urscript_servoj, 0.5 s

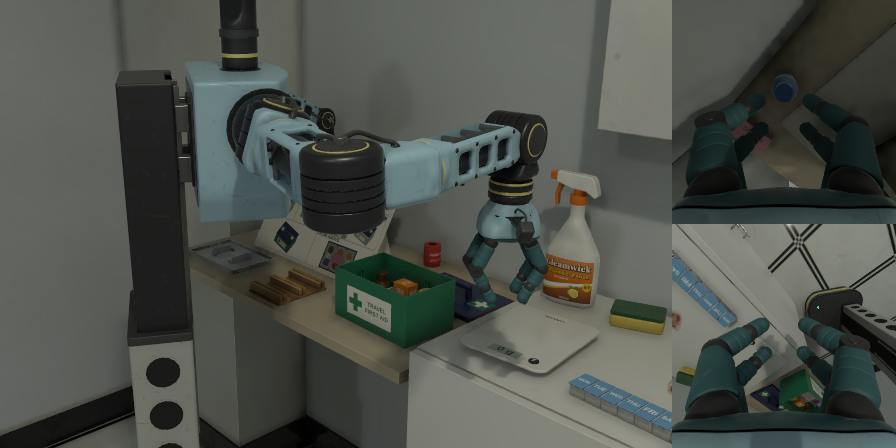R joints 73 89 -70 122 -89 93 43, 375 -370 253, 0 -1 -100, -99 17 0, 29, tips 19 -23 131, 19 23 131, -19 23 131, -19 -23 131. L joints 98 89 -127 63 -70 58 -139, 358 669 102, 14 -1 -99, -29 -96 -3, 37, tips 18 27 131, 19 -27 131, -19 -26 131, -19 27 131. Torso joints 770. Base. Camera -83 -1276 669, 22 93 -31, 97 -23 0
servoj([1.2784, 1.5538, -1.2274, 2.1265, -1.5528, 1.6184, 0.7420]) # right
rq_move(189) # right
set_thumb([0.019, -0.023, 0.131]) # right
set_index([0.019, 0.023, 0.131]) # right
set_middle([-0.019, 0.023, 0.131]) # right
set_ring([-0.019, -0.023, 0.131]) # right
servoj([1.7118, 1.5535, -2.2225, 1.0916, -1.2191, 1.0061, -2.4314]) # left
rq_move(170) # left
set_thumb([0.018, 0.027, 0.131]) # left
set_index([0.019, -0.027, 0.131]) # left
set_middle([-0.019, -0.026, 0.131]) # left
set_ring([-0.019, 0.027, 0.131]) # left
set_torso([0.770])
set_base([0.000, 0.000, 0.0000])

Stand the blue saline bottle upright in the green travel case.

servoj([1.2784, 1.5545, -1.2273, 2.1273, -1.5522, 1.6184, 0.7421]) # right
rq_move(188) # right
servoj([1.6169, 1.4824, -2.2675, 1.0243, -1.0816, 0.9146, -2.4912]) # left
set_thumb([0.018, 0.026, 0.131]) # left
set_middle([-0.019, -0.027, 0.131]) # left
